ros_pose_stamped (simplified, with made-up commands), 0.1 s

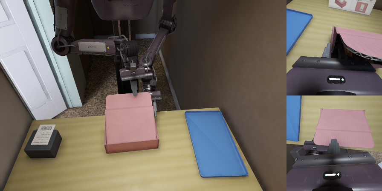R 363 26 220, 40 6 -91, 15 -99 0, 0. L 411 106 104, 85 1 -53, 5 -100 5, 24. Base. Camera 1013 -12 824, -72 9 -69, 11 99 1
right_pose: {position: {x: 0.3628, y: 0.0258, z: 0.2202}, orientation: {x: -0.976, y: -0.072, z: -0.206, w: 0.016}}
right_gripper: {position: 0.0000}
left_pose: {position: {x: 0.4106, y: 0.1064, z: 0.1036}, orientation: {x: 0.875, y: 0.033, z: 0.484, w: 0.013}}
left_gripper: {position: 0.0237}
base: {forward: 0.0000, left: 0.0000, turn_left: 0.000}

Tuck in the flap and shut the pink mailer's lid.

right_pose: {position: {x: 0.3623, y: 0.0258, z: 0.2203}, orientation: {x: -0.976, y: -0.072, z: -0.206, w: 0.016}}
left_pose: {position: {x: 0.4048, y: 0.1063, z: 0.1075}, orientation: {x: 0.874, y: 0.034, z: 0.484, w: 0.014}}
